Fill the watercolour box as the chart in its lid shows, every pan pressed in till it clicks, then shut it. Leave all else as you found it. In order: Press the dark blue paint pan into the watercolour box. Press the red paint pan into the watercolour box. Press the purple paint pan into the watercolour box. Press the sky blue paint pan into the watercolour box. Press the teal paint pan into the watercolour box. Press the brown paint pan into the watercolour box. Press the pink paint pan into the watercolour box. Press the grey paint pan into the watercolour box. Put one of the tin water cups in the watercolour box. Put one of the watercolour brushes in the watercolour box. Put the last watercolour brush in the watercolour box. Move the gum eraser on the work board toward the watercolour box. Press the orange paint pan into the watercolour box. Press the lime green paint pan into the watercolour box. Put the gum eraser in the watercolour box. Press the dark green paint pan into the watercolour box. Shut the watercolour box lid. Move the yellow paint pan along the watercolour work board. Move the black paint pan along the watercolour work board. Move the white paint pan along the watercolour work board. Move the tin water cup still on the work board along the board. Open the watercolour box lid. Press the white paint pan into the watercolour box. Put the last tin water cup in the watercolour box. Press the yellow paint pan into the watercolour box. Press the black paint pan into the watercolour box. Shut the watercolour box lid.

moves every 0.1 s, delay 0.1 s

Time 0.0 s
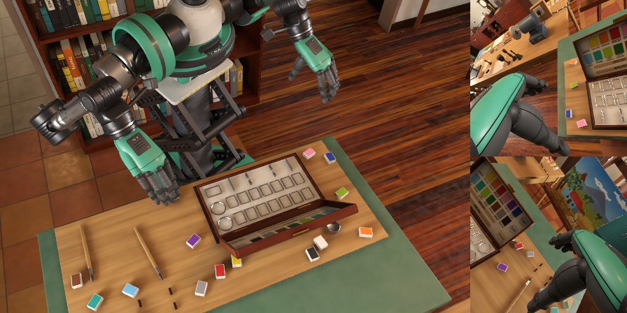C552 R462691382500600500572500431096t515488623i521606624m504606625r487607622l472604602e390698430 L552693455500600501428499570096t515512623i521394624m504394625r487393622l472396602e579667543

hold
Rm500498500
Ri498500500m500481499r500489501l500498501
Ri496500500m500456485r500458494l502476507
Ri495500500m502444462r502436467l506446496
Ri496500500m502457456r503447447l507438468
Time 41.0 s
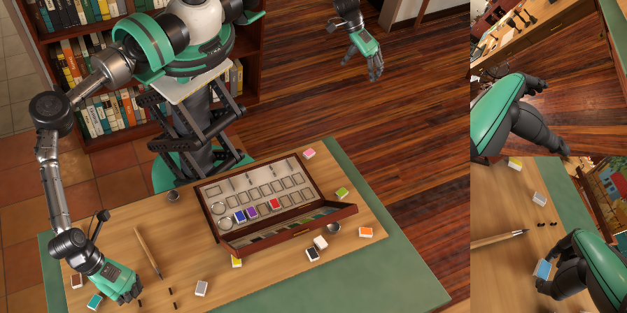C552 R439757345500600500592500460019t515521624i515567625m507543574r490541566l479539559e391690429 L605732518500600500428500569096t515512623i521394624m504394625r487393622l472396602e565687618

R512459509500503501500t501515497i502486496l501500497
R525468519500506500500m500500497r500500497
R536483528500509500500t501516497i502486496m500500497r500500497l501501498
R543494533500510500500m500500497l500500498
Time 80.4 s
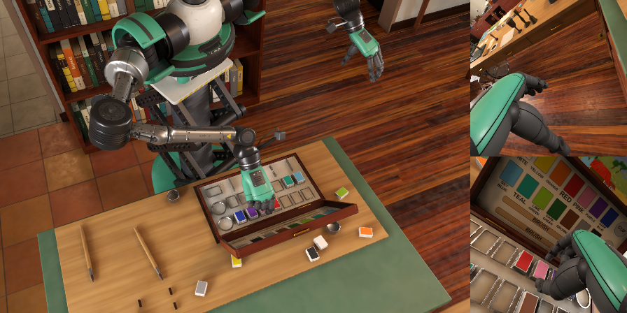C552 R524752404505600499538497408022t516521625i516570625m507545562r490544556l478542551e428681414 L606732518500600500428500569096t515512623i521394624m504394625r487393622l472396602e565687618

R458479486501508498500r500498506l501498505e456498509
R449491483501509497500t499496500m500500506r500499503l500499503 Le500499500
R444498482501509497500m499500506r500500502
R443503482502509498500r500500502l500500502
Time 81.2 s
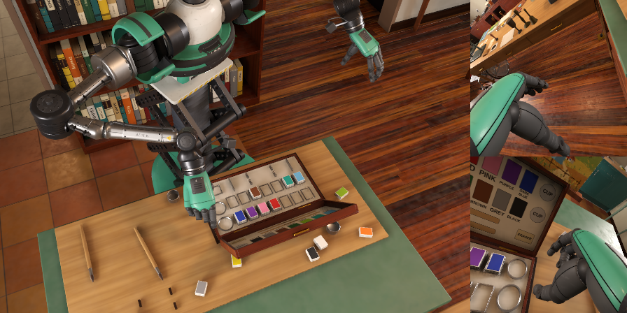C552 R484745389514599500514498401036t515511625i516581625m506544574r490542564l478540558e388690431 L606732518500600500428500569096t515512623i521394624m504394625r487393622l472396602e565687618

R473501455501513496500r500499501
R489500448500513496500r500499501l501499501
R505500445500512497500
R516502446500511496500
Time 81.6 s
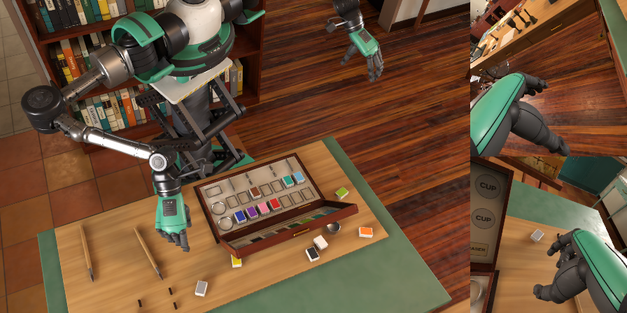C552 R475745369519598498496499400036t515512625i516582625m506544574r490541565l478539559e390689429 L605732518500600500428500569096t515512623i521394624m504394625r487393622l472396602e565687618

R521508450499511496500e539488473
R520515457499510497500e540488476
R513519471499507498500
R506522487499504499500
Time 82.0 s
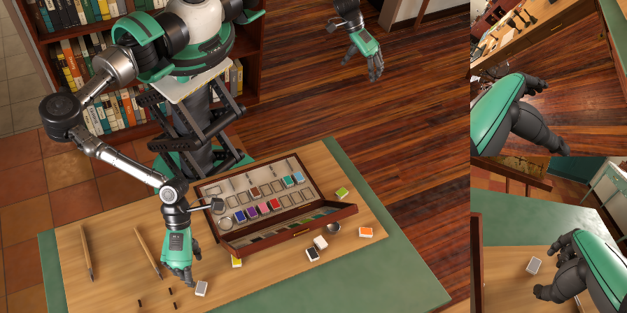C552 R482750349523597496482501402036t515512625i516582625m506544574r490540566l479539560e405685420 L605732518500600500428500569096t515512623i521394624m504394625r487393622l472396602e565687618

R502514496
hold
hold
R501500501
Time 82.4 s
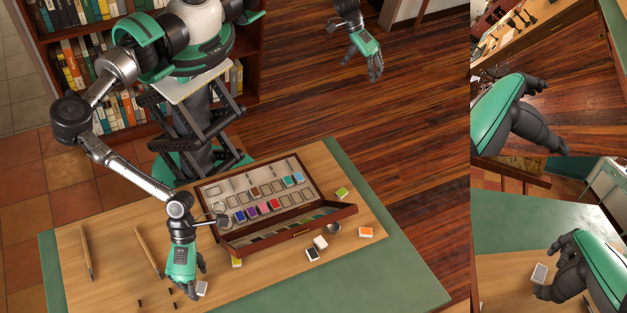C552 R483755347524597495480500402036t515512625i516582625m506544574r490540566l479539560e407686419 L605732518500600500428500569096t515512623i521394624m504394625r487393622l472396602e565687618

Rt500502500i499497500
R501505501t500504500i499495500
R501509501500499500500t500504500
R500512501t500504500i500495500
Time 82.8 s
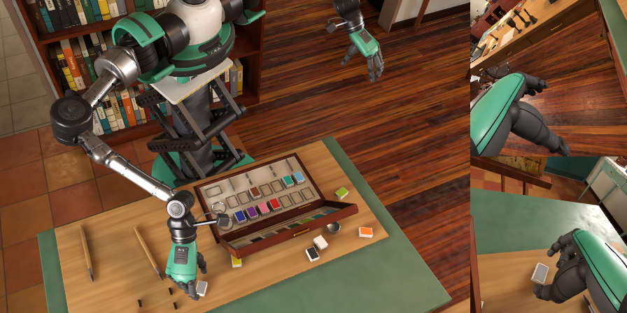C552 R484756347524597495480500402032t515514625i515578625m506544574r490540566l479539560e408686419 L606732518500600500428500569096t515512623i521394624m504394625r487393622l472396602e565687618

R500512501t500504500i500495500
R500510500t500504500i500495500
R500507500t500504500i500495500
Rt500504500i500495500
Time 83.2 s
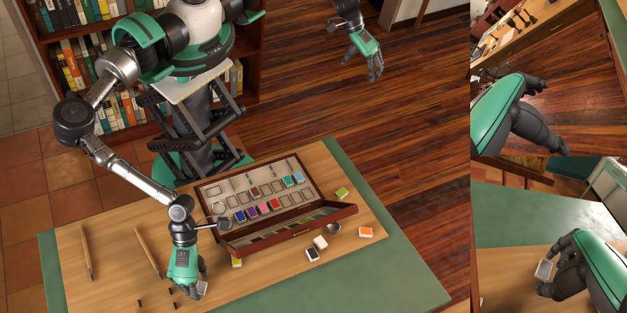C552 R484761347524597495480500402025t515518625i515573625m506544574r490540566l479539560e408687419 L605732518500600500428500569096t515512623i521394624m504394625r487393622l472396602e565687618

Rt500505500i500495500
Rt500505500i500495500
R500498500t500505500i500495500
R500490500t500503499i500497499
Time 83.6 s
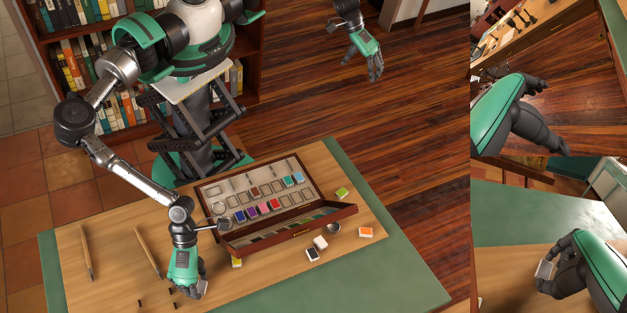C552 R484761348524597495480500402019t515522625i515569626m506544574r490540566l479539560e408687419 L605732518500600500428500569096t515512623i521394624m504394625r487393622l472396602e565687618

R501479502500499499500t500508498i501492498m500500498r500500499l500501499
R502466509500498499500t501513496i502487496m500500497r500500497l501500497
R503461519500497500500t501515496i502486496
R506471535500493500500i502486496m500500497r500500497l501500497
